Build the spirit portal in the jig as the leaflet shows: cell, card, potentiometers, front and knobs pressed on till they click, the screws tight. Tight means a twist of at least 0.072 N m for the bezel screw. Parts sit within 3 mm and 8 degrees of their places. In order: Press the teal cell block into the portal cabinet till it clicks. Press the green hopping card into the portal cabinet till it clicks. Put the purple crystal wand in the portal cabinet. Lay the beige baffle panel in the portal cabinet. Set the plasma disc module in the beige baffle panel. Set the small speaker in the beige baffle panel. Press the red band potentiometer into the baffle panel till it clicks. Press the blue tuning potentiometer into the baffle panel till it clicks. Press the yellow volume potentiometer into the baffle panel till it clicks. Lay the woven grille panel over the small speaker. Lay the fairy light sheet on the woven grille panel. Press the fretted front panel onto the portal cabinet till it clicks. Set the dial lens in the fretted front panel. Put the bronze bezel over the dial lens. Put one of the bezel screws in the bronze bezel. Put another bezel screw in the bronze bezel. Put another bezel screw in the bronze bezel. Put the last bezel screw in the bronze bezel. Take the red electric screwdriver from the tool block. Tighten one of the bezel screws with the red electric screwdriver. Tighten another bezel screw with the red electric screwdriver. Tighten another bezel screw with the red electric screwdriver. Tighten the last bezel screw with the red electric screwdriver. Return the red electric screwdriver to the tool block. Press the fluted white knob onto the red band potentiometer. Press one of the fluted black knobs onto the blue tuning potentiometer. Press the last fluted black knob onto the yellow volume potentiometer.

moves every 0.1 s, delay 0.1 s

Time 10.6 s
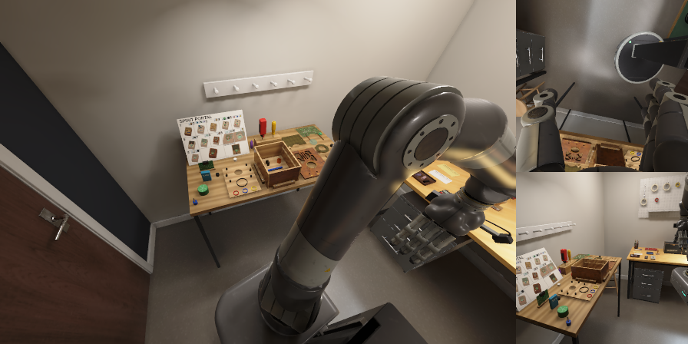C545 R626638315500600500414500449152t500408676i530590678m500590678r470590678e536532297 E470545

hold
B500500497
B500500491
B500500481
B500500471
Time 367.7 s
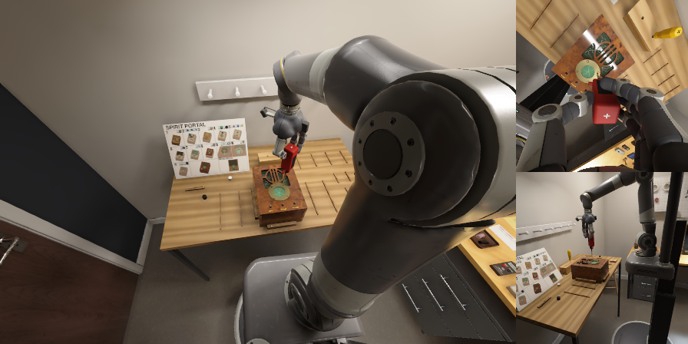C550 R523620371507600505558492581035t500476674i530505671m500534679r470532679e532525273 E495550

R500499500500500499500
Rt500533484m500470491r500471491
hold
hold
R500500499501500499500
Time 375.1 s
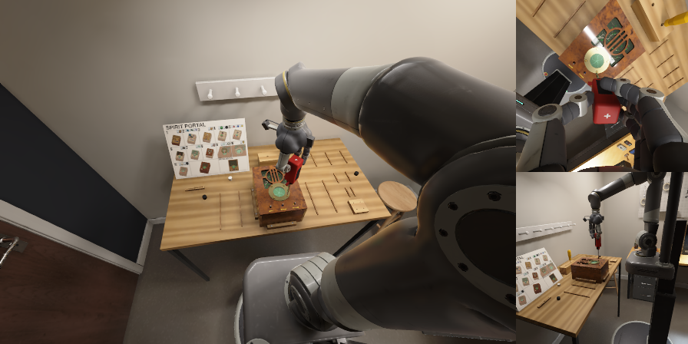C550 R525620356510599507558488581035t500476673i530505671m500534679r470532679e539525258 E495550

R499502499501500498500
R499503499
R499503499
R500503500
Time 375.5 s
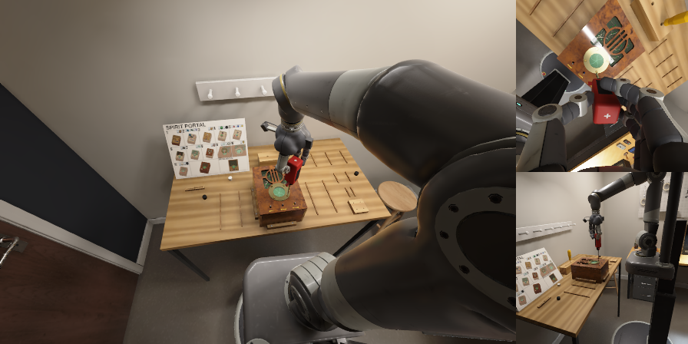C550 R525621356512599508558486581035t500476673i530505671m500534679r470532679e539525258 E495550

R500503500
R500503500
R500504500
R500505499
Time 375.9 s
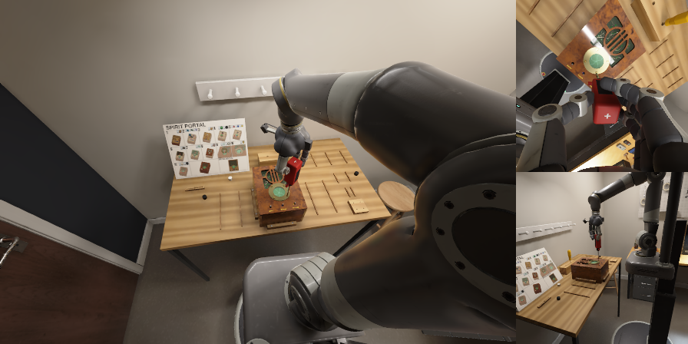C550 R525623356512599508558486581035t500476673i530505671m500534679r470532679e538525258 E495550

R500507499
hold
R501508499
hold
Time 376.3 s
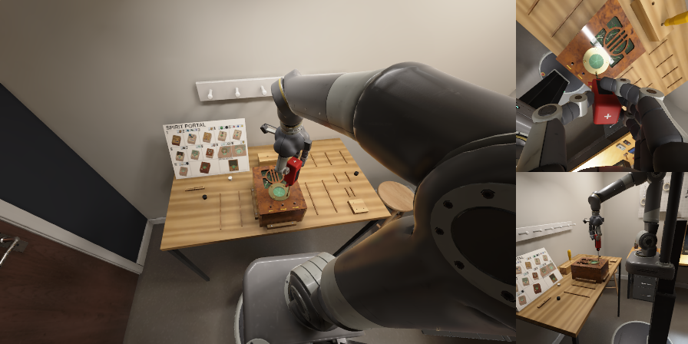C550 R525623356512599509558486580035t500476673i530505671m500535679r470533679e538525259 E495550

R500509499
hold
hold
R501508499
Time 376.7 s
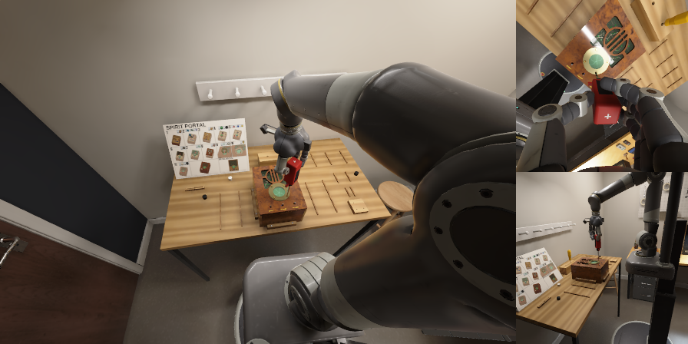C550 R524623356512599509558486580035t500477673i530505671m500535679r470533679e538525259 E495550

R501509499
hold
hold
hold
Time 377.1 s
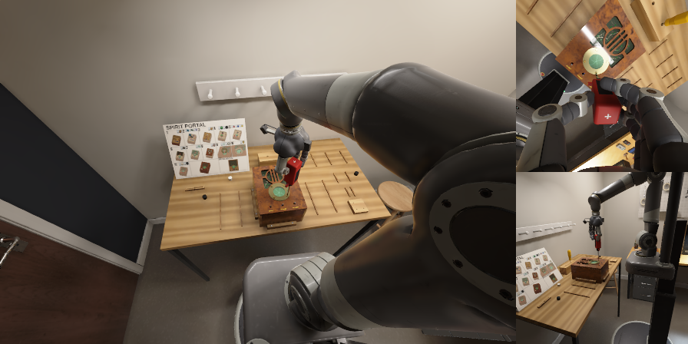C550 R525623356512599509558485580035t500477673i530505671m500535679r470533679e538525259 E495550

R501509499
hold
hold
hold
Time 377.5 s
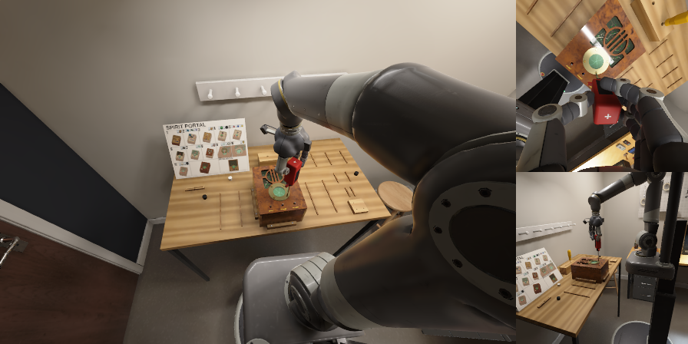C550 R525624356512599509558486580035t500477673i530505671m500535679r470533679e538525259 E495550

hold
hold
hold
hold
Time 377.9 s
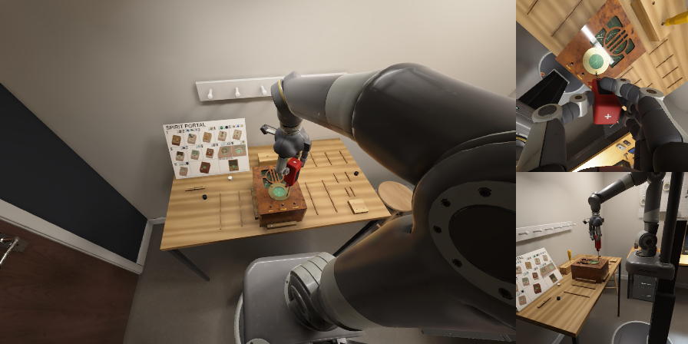C550 R525624356512599509558486580035t500477673i530505671m500535679r470533679e538525259 E495550

hold
hold
hold
hold
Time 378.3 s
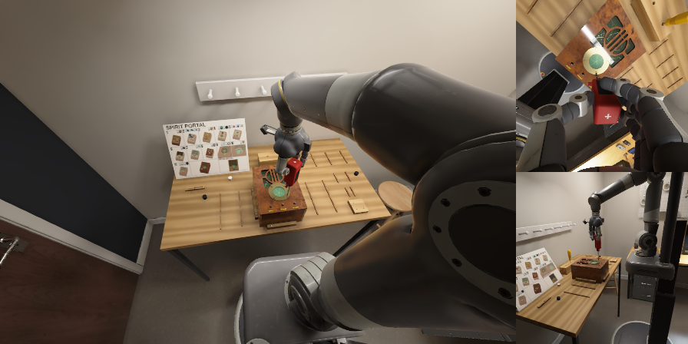C550 R525624356512599509557486581035t500477673i530505671m500535679r470533679e538525259 E495550

hold
hold
hold
hold
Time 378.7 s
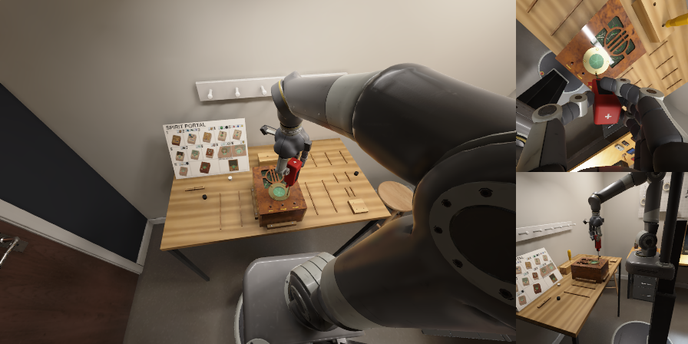C550 R525624356512599509556486582035t500477673i530505671m500535679r470533679e538525259 E495550

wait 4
R500504499
R500502499499501501500
R501499499500500501500
R501498499500499500500
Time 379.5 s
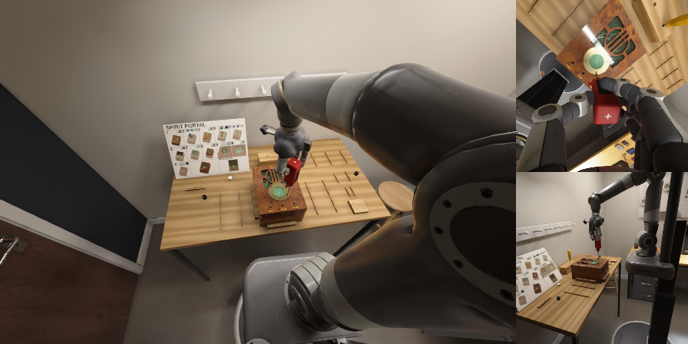C550 R525624356512599509556486582035t500477673i530505671m500535679r470533679e538525258 E495550

R500497499500498500500
R500497500500498501500
R500497499500497500500
R500498499500497500500
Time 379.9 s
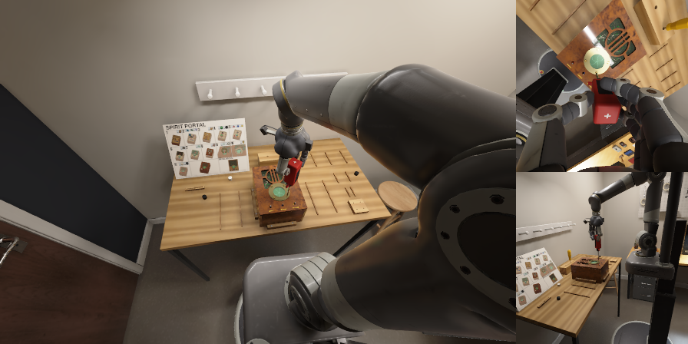C550 R525623355511599509553486583035t500476673i530505671m500534679r470532679e539525257 E495550

hold
hold
hold
R499493501
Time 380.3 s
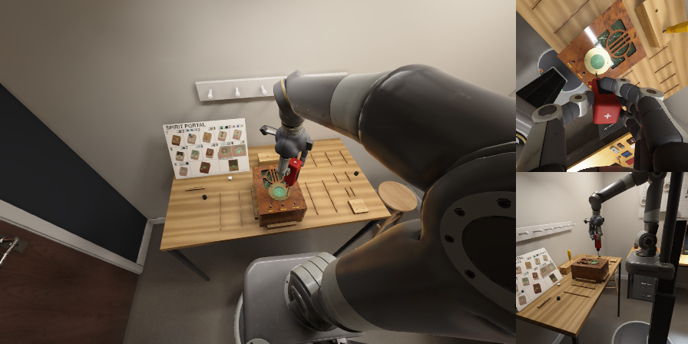C550 R525623355511599509551486585035t500476673i530505671m500534679r470532679e539525257 E495550

R496488503
R488490508499501500500
R481495514499503500500
R477499518500504499500
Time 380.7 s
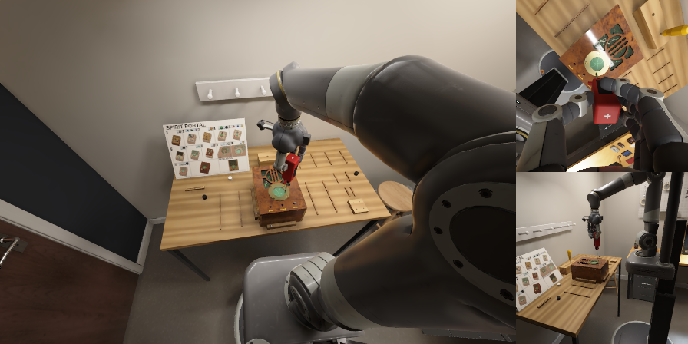C550 R521619358511599509552487584035t500476673i530505671m500534679r470532679e538525259 E495550

R476499518500504499500
R479499515500503500500
R482499513501502500500
R487501510501502500500
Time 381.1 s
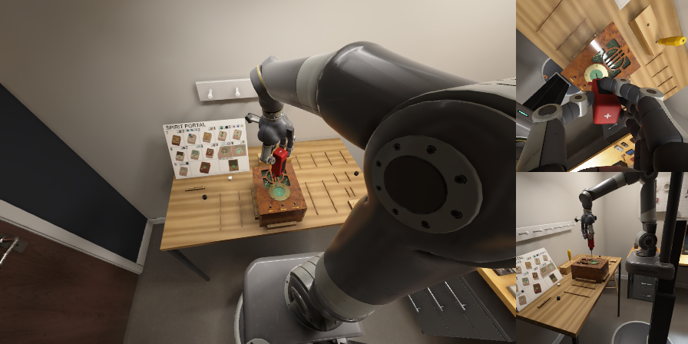C550 R511619365512599508557487581035t500476673i530505671m500534679r470532679e533525268 E495550

R491501507
R496501503
hold
R500499499
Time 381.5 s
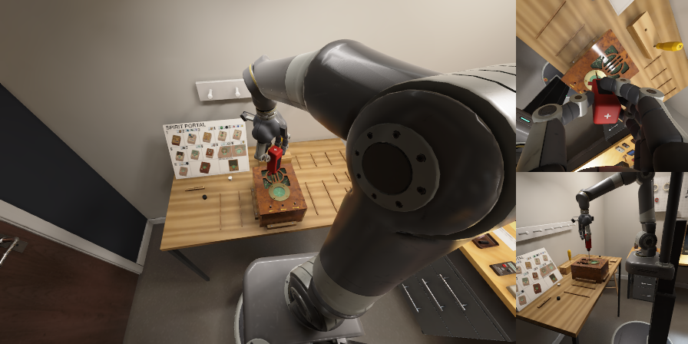C550 R508620368512599508558486581035t500476673i530505671m500534679r470532679e530525272 E495550

hold
hold
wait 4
R500500500
R500501500
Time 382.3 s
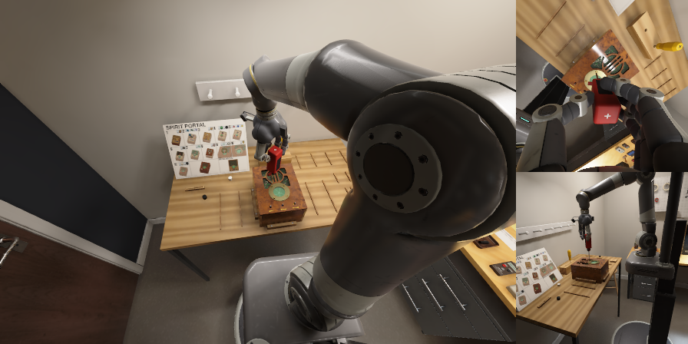C550 R508620368512599508558486581035t500476673i530505671m500534679r470532679e530525272 E495550

R500502499
R500503499501500500500
R500503500
R500503500
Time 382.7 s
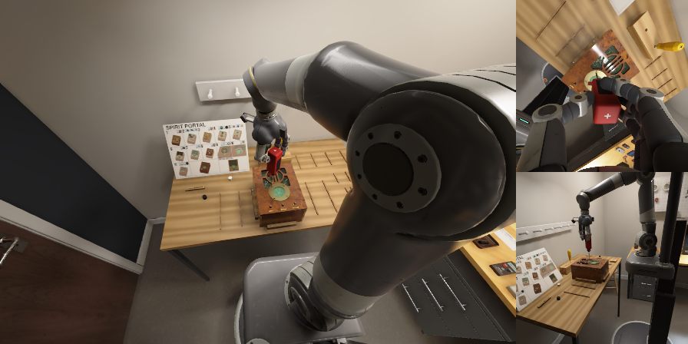C550 R508621368512599509558486580035t500476673i530505671m500534679r470532679e530525272 E495550

R500504500
R500504500
R501505499
R501506500
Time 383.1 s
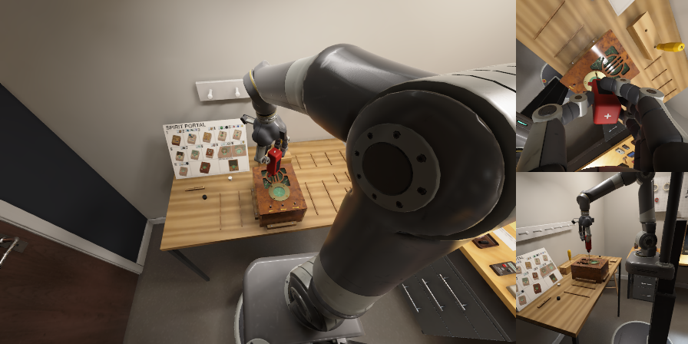C550 R508623368512599509558485580035t500476673i530505671m500535679r470532679e530525272 E495550

R500507500
R500508500
hold
R501508499
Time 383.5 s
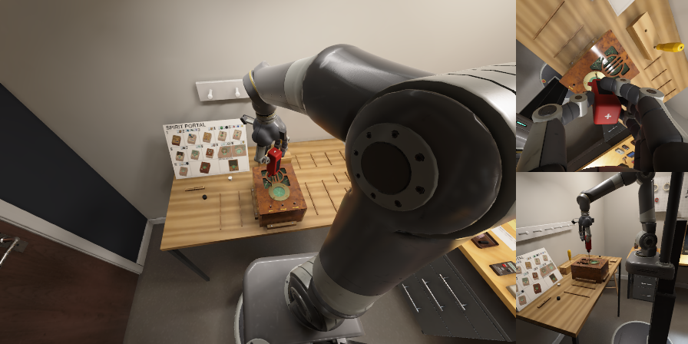C550 R508623368512599510558485580035t500477673i530505671m500535679r470533679e530525273 E495550

R501509499
hold
hold
hold
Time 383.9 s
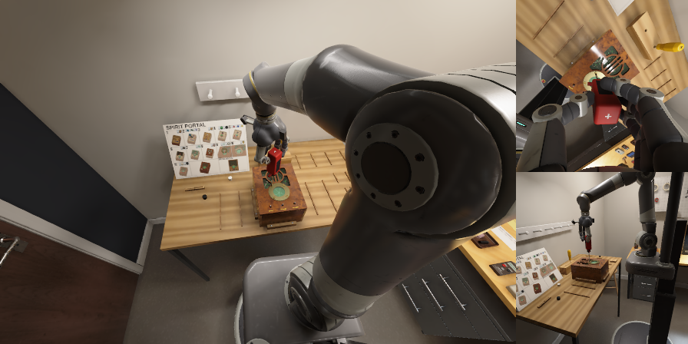C550 R508623368512599510558485580035t500477673i530505671m500535679r470533679e530525273 E495550

R500509499
hold
hold
R501509500
